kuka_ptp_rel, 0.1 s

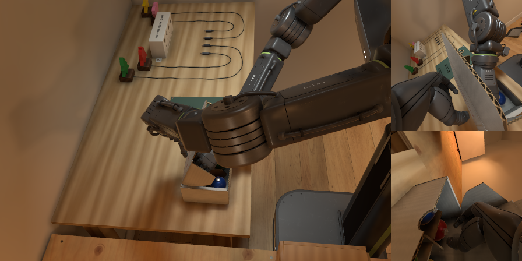R joints 32 11 -81 69 -19 -23 26, 489 88 77, 57 0 -82, 28 94 19, 12, tips 12 22 104, 13 57 105, 5 37 62, -8 34 55, -18 33 50. L joints 84 22 -122 71 121 -43 -51, 518 88 187, -12 25 -96, -6 96 26, 25, tips 12 -13 104, 12 -66 105, 5 -37 62, -8 -34 56, -18 -33 50. Torso joints 934. Base. Camera 344 646 983, 15 -61 -78, -99 -12 -10

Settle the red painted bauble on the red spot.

R: PTP_REL {A1 -0.99, A2 -0.74, A3 1.64, A4 -1.13, A5 -2.08, A6 1.27, A7 0.78}
L: PTP_REL {A1 -0.04, A2 -0.04, A3 0.03, A4 -0.10, A5 0.03, A6 -0.05, A7 -0.05}
L: GRIP(25.3)
